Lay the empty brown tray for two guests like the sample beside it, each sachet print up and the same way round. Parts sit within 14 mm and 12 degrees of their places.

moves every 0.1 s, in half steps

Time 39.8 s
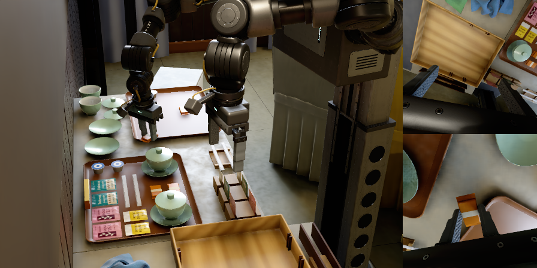C529 R458723653508599512419499559030e470622691 L513650502500600500461500592110e573566503

R551464588500472498500e492460597
R554482594500458498500e497470590
R557496597500456500500
R560498605502458500500
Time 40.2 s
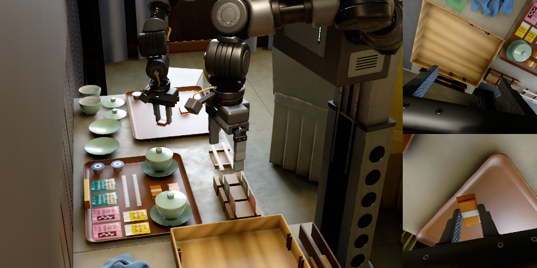C529 R469719672504599513406499534030e469615710 L513650502500600500461500592110e573567504

R563498608502462498500
R566500612500462498500
R565502610500462500500e529496598
R565502606500460500500
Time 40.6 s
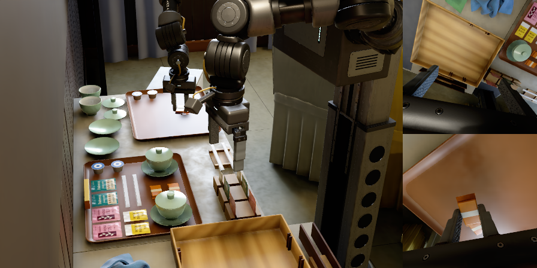C529 R483719695500599513400499507030e474614731 L513650502500600500461500592110e573567503

R556504593500456498500e544514595
R550510584502454498500e548524591
R543518575502468500500e545520577
R539526568500486500500e550524570
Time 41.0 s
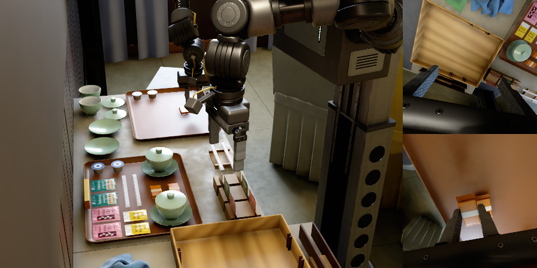C529 R493722712497599514402500481030e484617750 L513650502500600500461500592110e573566503

R530540553500496500500e541528557
R519546535e529530533
R507542517
R501530506500500500512
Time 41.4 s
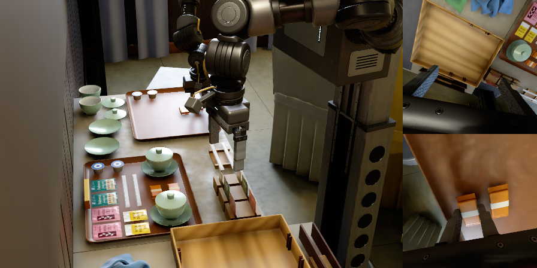C529 R497730718497599514402500480030e490623757 L513650502500600500461500592110e573566503

R500516500
hold
R500500500
R500500500
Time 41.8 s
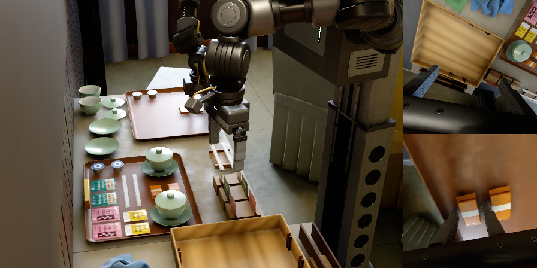C529 R497731718497599513402500480042e490624757 L513650502500600500461500592110e573566503

hold
hold
R502472489
R507446472
R512438433498500500500
